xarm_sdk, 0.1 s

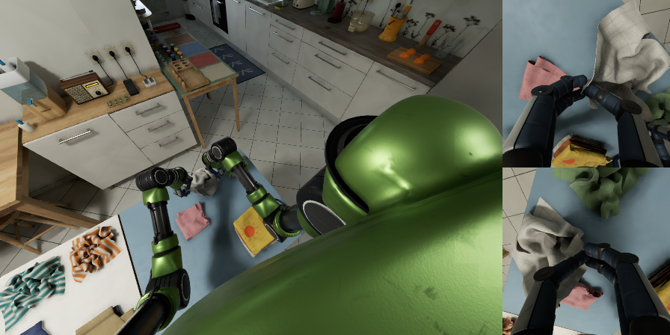R 528 -139 923, 0 0 -100, -78 -62 0, 0, tips 0 -4 142, 12 5 145, -12 4 144. L 531 18 923, 0 0 -100, 49 -87 0, 0, tips 0 6 142, 12 -7 144, -12 -7 144. Base. Camera 90 -40 1649, 43 -30 -85, -58 -82 0
right.set_servo_cartesian([528.4, -139.2, 922.7, -179.8, 0.2, -51.5])
right.set_gripper_position(0)
right.move_thumb(0.0, -3.8, 142.3)
right.move_index(11.5, 5.4, 144.8)
right.move_middle(-11.5, 4.2, 144.1)
left.set_servo_cartesian([531.3, 17.6, 923.4, 179.8, -0.1, 29.5])
left.set_gripper_position(0)
left.move_thumb(0.0, 6.4, 141.9)
left.move_index(11.5, -7.2, 144.3)
left.move_middle(-11.5, -7.3, 144.3)
base.move(0.0, 0.0, 0.0)

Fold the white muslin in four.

right.set_servo_cartesian([527.2, -133.0, 947.7, -179.8, 0.2, -51.3])
right.move_thumb(0.0, 1.9, 139.6)
right.move_index(11.5, -0.7, 142.2)
right.move_middle(-11.5, 0.2, 142.2)
left.set_servo_cartesian([530.9, 30.1, 948.5, 179.8, -0.1, 31.0])
left.move_thumb(0.0, 1.7, 139.9)
left.move_index(11.5, -2.5, 142.3)
left.move_middle(-11.5, -2.6, 142.4)
